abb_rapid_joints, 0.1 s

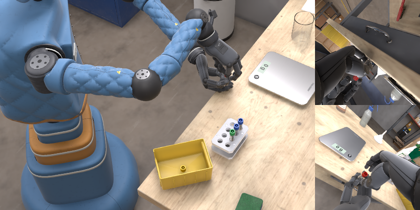R joints 104 32 -94 86 59 -96 98, 645 -235 87, 0 0 -100, 70 -72 0, 37, tips 17 20 123, 26 73 125, 6 73 125, -13 40 67. L joints 82 -7 -97 53 -3 2 -22, 659 -237 29, 88 -48 -3, 46 82 33, 0, tips 27 -50 119, 25 -58 122, 6 -30 79, -13 -47 116. Torso joints 305. Camera 314 -1375 1409, 5 62 -78, 98 -17 -7
T_ROB_R: MoveAbsJ [104.1,31.6,-93.7,85.9,58.7,-96.0,97.8], vmax, fine, tool0;
T_ROB_R: g_MoveTo 37.0;
T_ROB_R: Set_thumb [16.7,19.7,123.4];
T_ROB_R: Set_index [25.9,73.3,124.8];
T_ROB_R: Set_middle [5.6,73.3,124.7];
T_ROB_R: Set_ring [-13.1,40.1,66.8];
T_ROB_L: MoveAbsJ [82.1,-7.3,-97.1,53.3,-2.8,1.7,-21.6], vmax, fine, tool0;
T_ROB_L: g_MoveTo 0.0;
T_ROB_L: Set_thumb [26.5,-49.8,118.8];
T_ROB_L: Set_index [24.5,-57.6,121.5];
T_ROB_L: Set_middle [5.6,-30.1,78.8];
T_ROB_L: Set_ring [-12.6,-46.6,116.3];
Set_torso [305.1];

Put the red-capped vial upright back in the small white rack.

T_ROB_R: MoveAbsJ [103.8,31.5,-93.8,85.7,58.5,-95.8,98.0], vmax, fine, tool0;
T_ROB_R: g_MoveTo 27.2;
T_ROB_R: Set_thumb [16.7,24.7,123.4];
T_ROB_R: Set_index [24.9,67.2,124.8];
T_ROB_R: Set_middle [5.6,68.3,124.7];
T_ROB_R: Set_ring [-13.3,40.1,66.6];
T_ROB_L: MoveAbsJ [82.1,-7.3,-97.1,53.2,-2.8,1.7,-21.7], vmax, fine, tool0;
T_ROB_L: g_MoveTo 0.2;
T_ROB_L: Set_thumb [26.5,-64.8,110.3];
T_ROB_L: Set_index [23.6,-46.4,117.2];
T_ROB_L: Set_middle [5.6,-34.8,88.4];
T_ROB_L: Set_ring [-11.7,-37.3,110.3];
